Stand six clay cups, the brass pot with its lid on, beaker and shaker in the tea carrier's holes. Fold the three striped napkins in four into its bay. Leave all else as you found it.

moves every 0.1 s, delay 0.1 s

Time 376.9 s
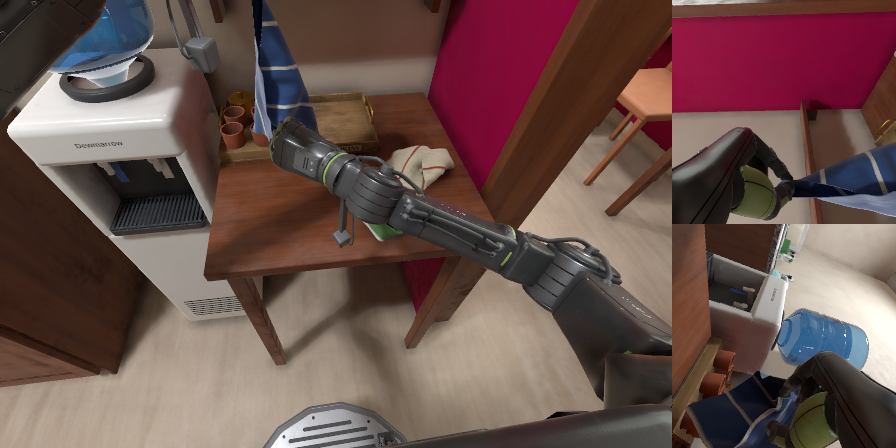C552 R481591370487526596403475494017t515524624i515569625m506544574r490540566l479539559e581599303 L474535384489553584409529470000t514457622i517447624m507455563r490457556l478458551e402547297 E492552

hold
hold
hold
hold
hold
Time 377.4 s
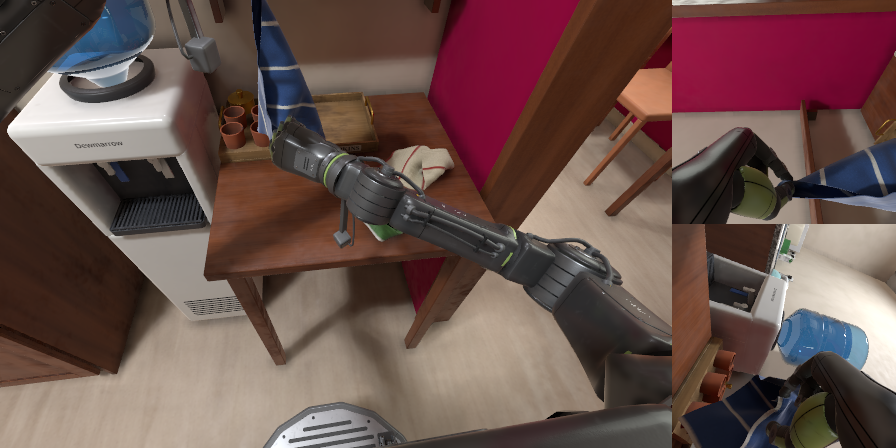C552 R481591370487526596403475494018t515524624i515569625m506544574r490540566l479539559e581599303 L474535384489553584409529470000t514457622i517447624m507455563r490457556l478458551e402547297 E492552

R499498499
hold
hold
hold
hold
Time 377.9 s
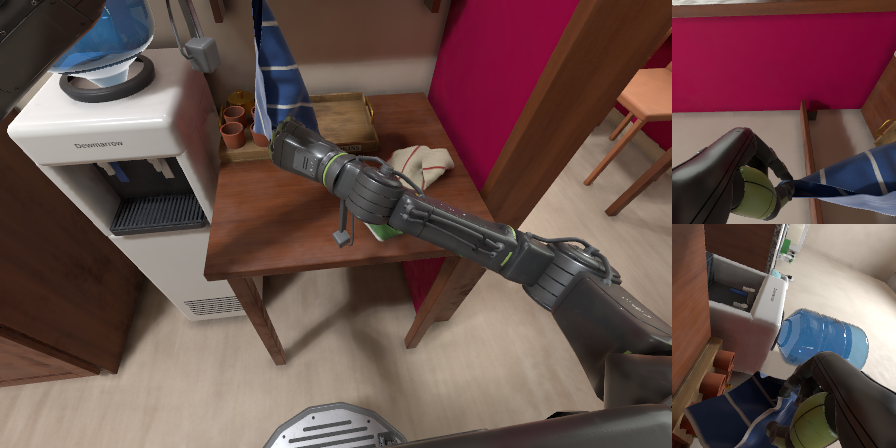C552 R481591370487526596403475494018t515524624i515569625m506544574r490540566l479539559e581599304 L474535384489553584409529470000t514457622i517447624m507455563r490457556l478458551e402547297 E492552

hold
hold
hold
hold
hold
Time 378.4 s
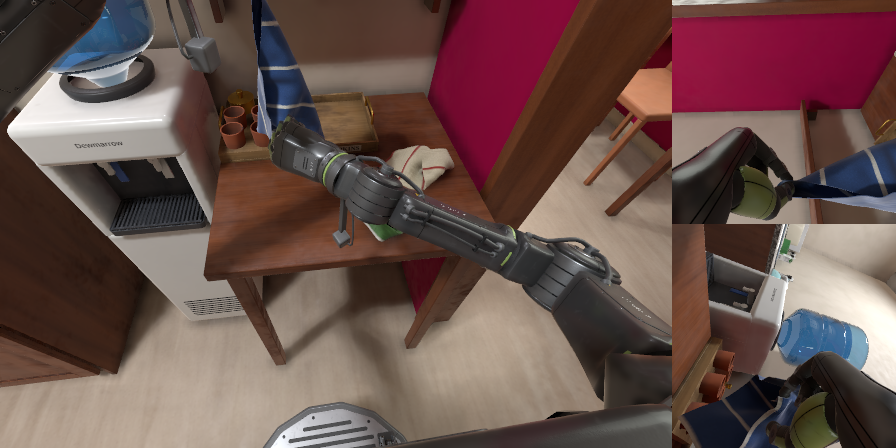C552 R481591370487526596403475494018t515524624i515569625m506544574r490540566l479539559e581599304 L474535384489553584409529470000t514457622i517447624m507455563r490457556l478458551e402547297 E492552

hold
hold
hold
hold
R501499496
R501499494
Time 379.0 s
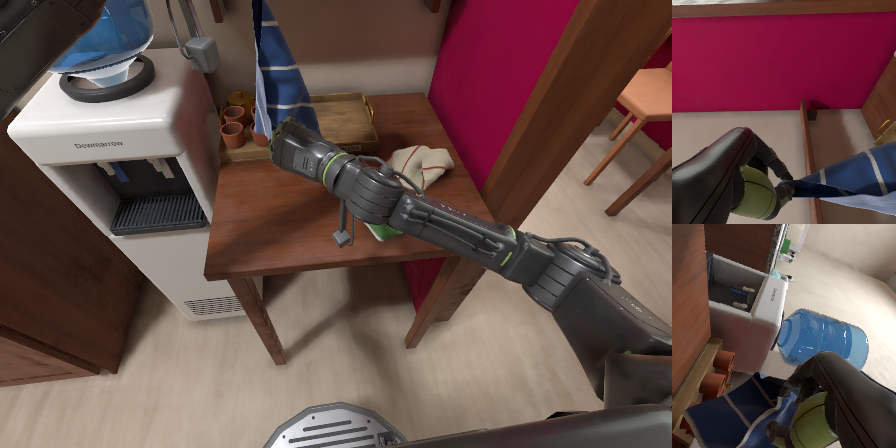C552 R481591370487526596403475494018t515524624i515569625m506544574r490540566l479539559e581599303 L474535384489553584409529470000t514457622i517447624m507455563r490457556l478458551e402547297 E492552

R502500490
R503500486
R504500482
R505500480
R504500481e506502494
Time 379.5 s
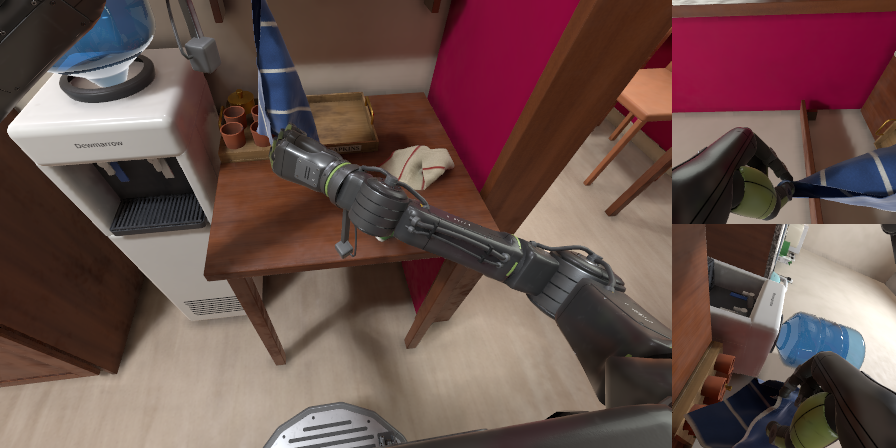C552 R482591363487526596403475494018t515524624i515570625m506544574r490540566l479539559e583602300 L474535384489553584409529470000t514457622i517447624m507455563r490457556l478458551e402547297 E492552

R503500484
R502499488
R502500492
hold
hold
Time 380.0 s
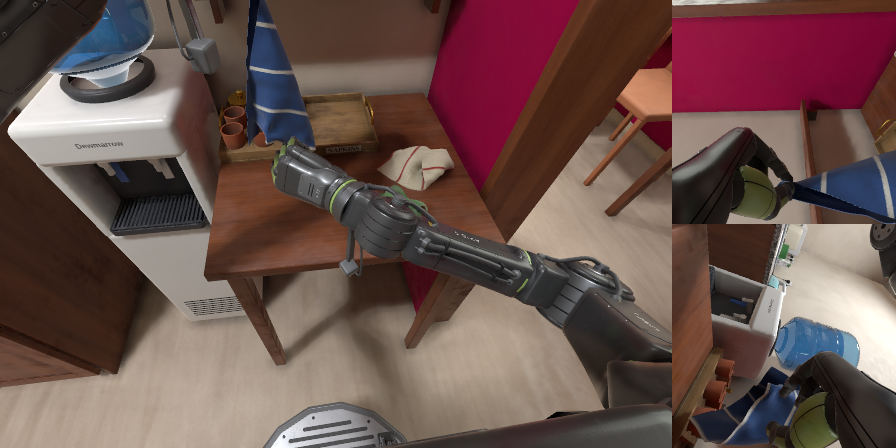C552 R484592357487526596403475494018t515524624i515570625m506544574r490540566l479539559e585603298 L474536384489553584409529470000t514457622i517447624m507455563r490457556l478458551e402548297 E492552

hold
hold
hold
hold
hold
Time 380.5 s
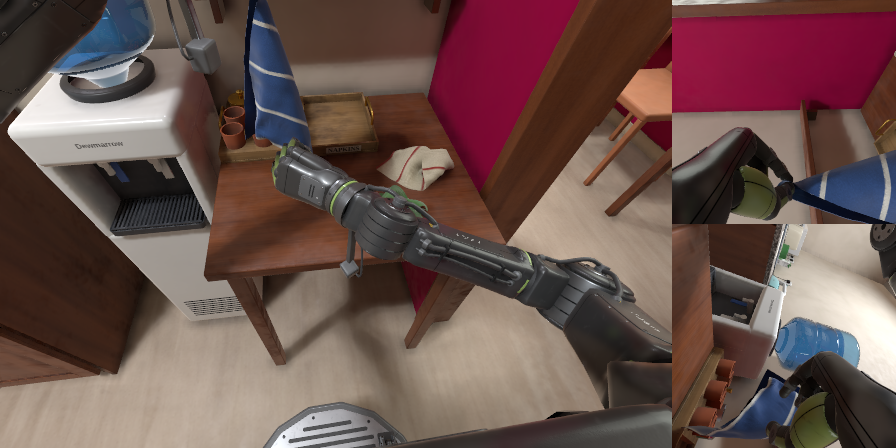C552 R484592357487526596403475494018t515524624i515570625m506544574r490540566l479539559e585603298 L474536384489553584409529470000t514457622i517447624m507455563r490457556l478458551e402548297 E492552

hold
hold
hold
hold
hold
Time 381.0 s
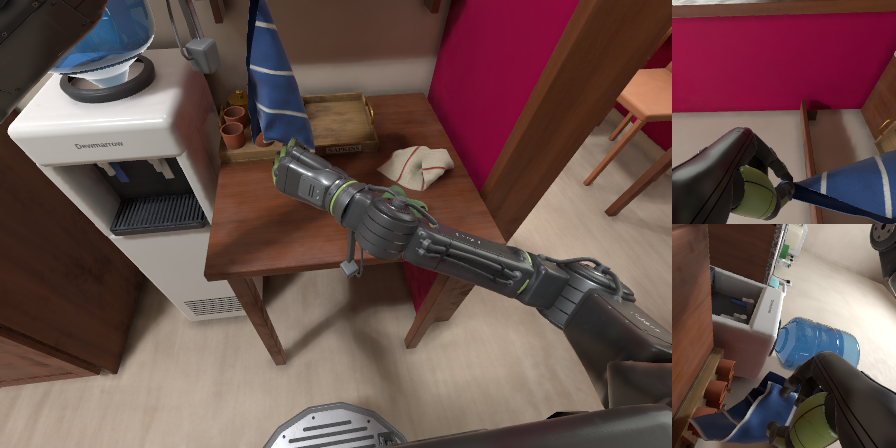C552 R484592357487526596403475494018t515524624i515570625m506544574r490540566l479539559e585603298 L474536384489553584409529470000t514457622i517447624m507455563r490457556l478458551e402548297 E492552

hold
hold
hold
hold
hold
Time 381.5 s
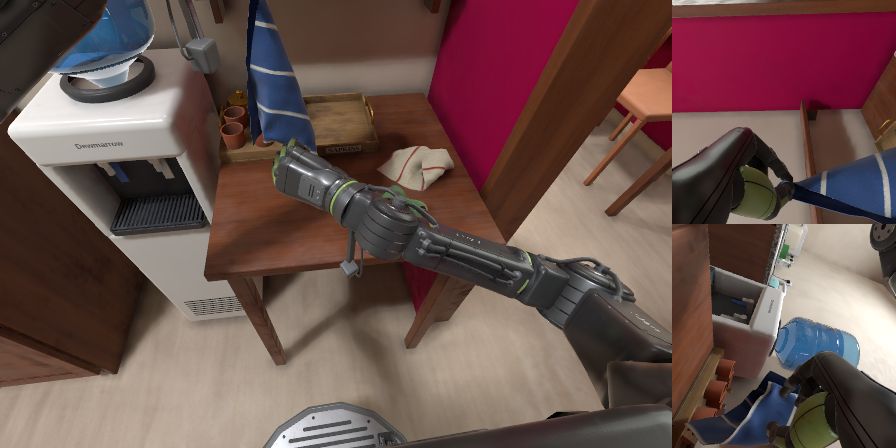C552 R484592357487526596403475494018t515524624i515570625m506544574r490540566l479539559e585603298 L474536384489553584409529470000t514457622i517447624m507455563r490457556l478458551e402548297 E492552

hold
hold
hold
hold
hold
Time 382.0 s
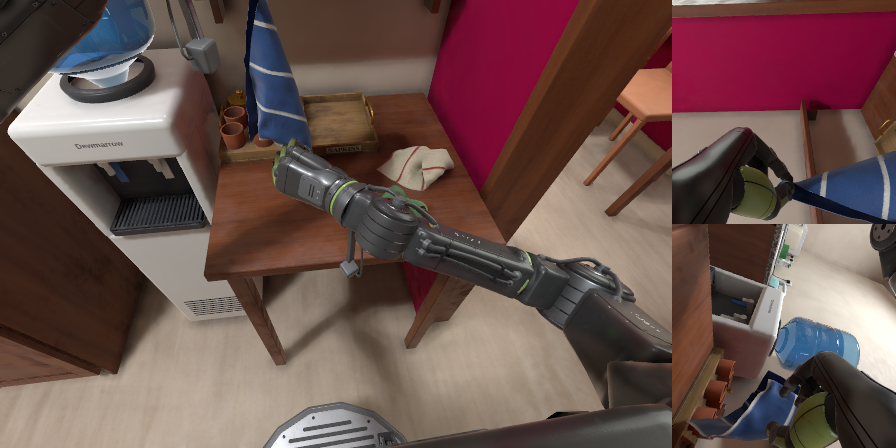C552 R484592357487526596403475494018t515524624i515570625m506544574r490540566l479539559e585603298 L474536384489553584409529470000t514457622i517447624m507455563r490457556l478458551e402548297 E492552

hold
hold
hold
hold
hold
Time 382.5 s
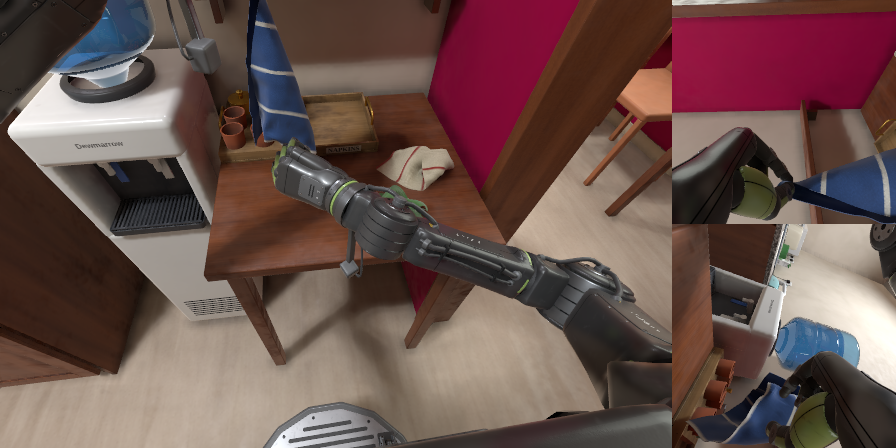C552 R484592357487526596403475494018t515524624i515570625m506544574r490540566l479539559e585603298 L474536384489553584409529470000t514457622i517447624m507455563r490457556l478458551e402548297 E492552

hold
hold
hold
hold
hold
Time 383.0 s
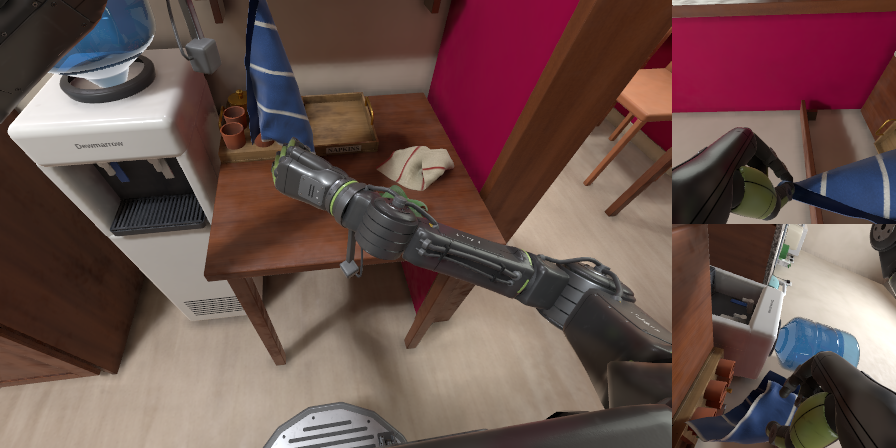C552 R484592357487526596403475494018t515524624i515570625m506544574r490540566l479539559e585603298 L474536384489553584409529470000t514457622i517447624m507455563r490457556l478458551e402548297 E492552

hold
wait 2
R499499500501500499500t500499500i499501500
R498498501502500498500t500497500i499503500
R496498503502500497500i500503500
R494498504503499497500t500495500i500505500
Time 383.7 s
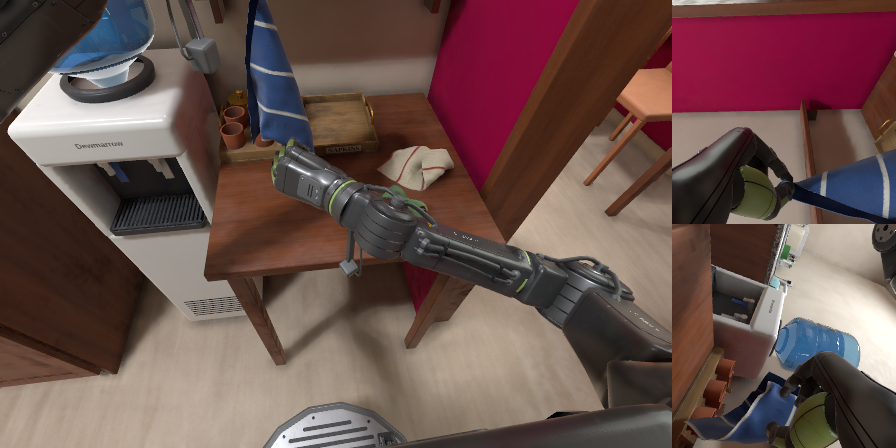C552 R483591358488525596403477494020t515523624i515571625m506544574r490540566l479539559e584602299 L474536384489553584409529470000t514457622i517447624m507455563r490457556l478458551e402548297 E492552

R493498506504499496500i500503500
R492497507505499495500t500495500i500505500
R492497507505499495500i500503500
R492497507505499495500t500495500i500505500
R492498507504499495500
